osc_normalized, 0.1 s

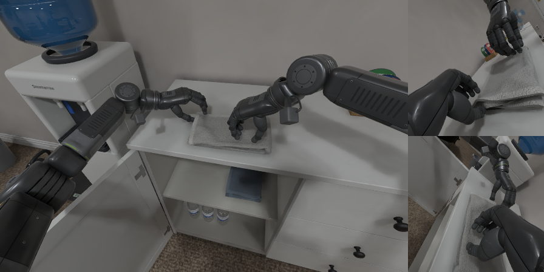R 593 35 420, 7 0 -100, 18 98 1, 30, tips 15 24 124, 21 69 125, 4 69 125, -13 70 121, -28 72 109. L 689 199 400, 28 -52 -81, -38 71 -59, 30, tips 15 -25 125, 21 -69 125, 4 -69 125, -13 -70 121, -28 -72 109. Camera 196 25 789, 70 23 -68, 26 -96 -6

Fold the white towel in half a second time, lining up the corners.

[0.000, 0.000, 0.000, 0.000, 0.000, 0.000, 0.37, 0.000, 0.000, 0.000, 0.000, 0.000, 0.000, 0.000, 0.000, 0.000, 0.000, 0.000, 0.000, 0.000, 0.000, 0.000, 0.000, 0.000, 0.000, 0.000, 0.000, 0.000, 0.38, 0.000, 0.000, 0.000, 0.000, 0.000, 0.000, 0.000, 0.000, 0.000, 0.000, 0.000, 0.000, 0.000, 0.000, 0.000]
